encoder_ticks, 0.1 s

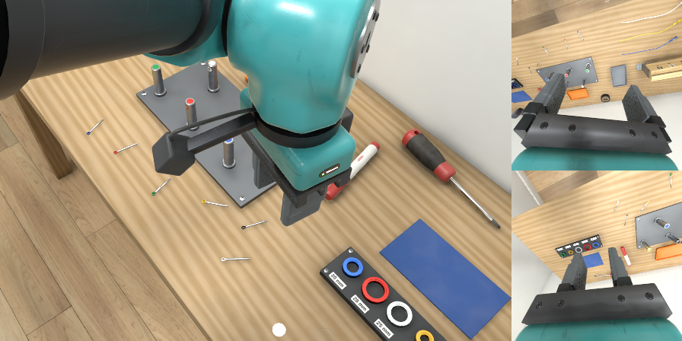R joints -16 28 101 -23 59 37, 602 -187 255, 0 0 -100, 13 99 0, 38. L joints -9 22 97 -21 66 -4, 590 286 310, 0 0 -100, 39 92 -1, 94. Camera 408 -373 645, 38 45 -81, 79 -61 2
1863,2368,3197,1789,2719,2467,38,1942,2295,3156,1804,2799,2004,94

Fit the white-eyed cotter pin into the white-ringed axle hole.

1854,2394,3252,1775,2644,2590,25,1958,2314,3124,1798,2807,1851,94
